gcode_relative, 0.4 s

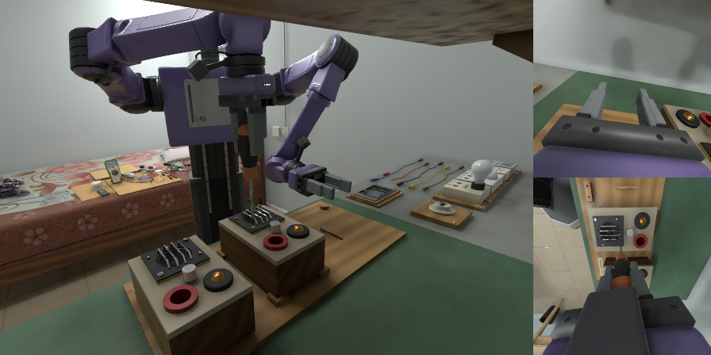R 562 -18 1080, 0 0 -100, 86 50 0, 30. L 524 203 948, 94 35 -6, 35 -94 0, 54. Camera 1036 -143 1184, -90 30 -32, 32 95 -4

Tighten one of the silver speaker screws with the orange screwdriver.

T1 G91 G1 X-1.4 Y1.5 Z-1.7 A0.2 B-0.1 C39.1 S0.2
